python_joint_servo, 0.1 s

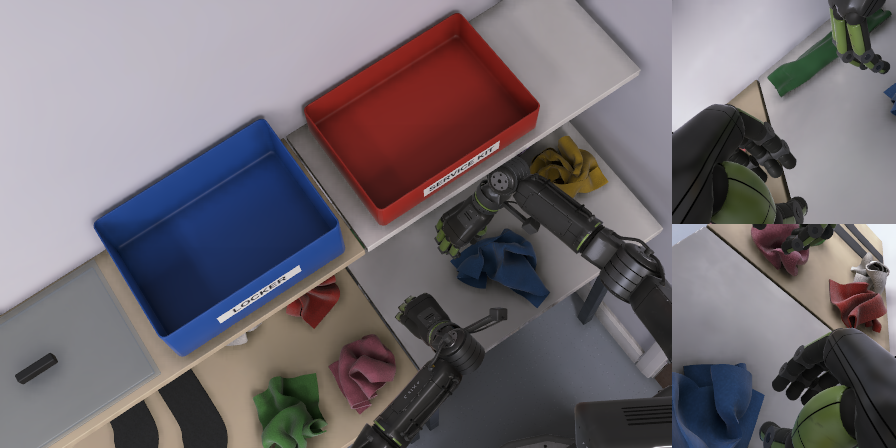R joints 53 15 -36 46 73 -81 -80, 577 -132 62, 1 0 -100, 1 100 0, 28, tips 15 25 124, 21 69 126, 4 69 125, -12 69 121, -28 71 109. L joints 50 23 -75 107 12 -87 75, 481 30 102, 10 0 -100, -100 0 -10, 26, tips 15 -27 124, 21 -67 125, 4 -67 125, -13 -68 122, -27 -70 109. Torso joints 472. Base. Camera 51 321 1932, 36 -13 -92, -55 -83 -10
right.servo_j([0.928, 0.263, -0.625, 0.795, 1.272, -1.414, -1.396])
right.gripper.move(0.028)
right.move_thumb(0.015, 0.025, 0.124)
right.move_index(0.021, 0.069, 0.126)
right.move_middle(0.004, 0.069, 0.125)
right.move_ring(-0.012, 0.069, 0.121)
right.move_little(-0.028, 0.071, 0.109)
left.servo_j([0.868, 0.401, -1.309, 1.871, 0.216, -1.515, 1.312])
left.gripper.move(0.026)
left.move_thumb(0.015, -0.027, 0.124)
left.move_index(0.021, -0.067, 0.125)
left.move_middle(0.004, -0.067, 0.125)
left.move_ring(-0.013, -0.068, 0.122)
left.move_little(-0.027, -0.070, 0.109)
torso.move(0.472)
base.move(0.000, 0.000, 0.000)

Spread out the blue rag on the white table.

right.servo_j([0.927, 0.250, -0.626, 0.751, 1.269, -1.394, -1.429])
right.gripper.move(0.029)
right.move_ring(-0.012, 0.070, 0.121)
left.move_thumb(0.015, -0.026, 0.124)
left.move_middle(0.004, -0.068, 0.125)
left.move_little(-0.027, -0.069, 0.109)
